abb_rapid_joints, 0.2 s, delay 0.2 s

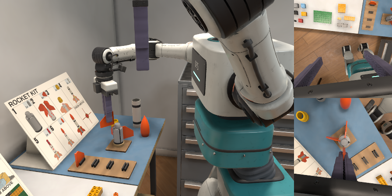R joints 84 48 -81 104 -92 95 -156, 456 -224 141, 0 0 -100, -51 86 0, 2. L joints 144 39 -90 99 -40 113 -109, 301 168 472, 0 0 -100, 0 -100 0, 128. Torso joints 348. Base. Camera 292 736 590, 0 -93 -35, -100 1 -3
T_ROB_R: MoveAbsJ [84.4,48.2,-81.4,103.9,-92.3,95.1,-155.6], vmax, fine, tool0;
T_ROB_R: g_MoveTo 2.1;
T_ROB_L: MoveAbsJ [143.6,38.6,-90.3,98.7,-40.5,113.4,-109.0], vmax, fine, tool0;
T_ROB_L: g_MoveTo 128.0;
Set_torso [347.5];
Set_base [0.0,0.0,0.0];

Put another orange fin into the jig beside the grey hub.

T_ROB_R: MoveAbsJ [82.4,48.6,-82.3,104.2,-94.4,92.9,-155.2], vmax, fine, tool0;
T_ROB_R: g_MoveTo 0.1;
Set_base [-0.2,0.0,0.0];
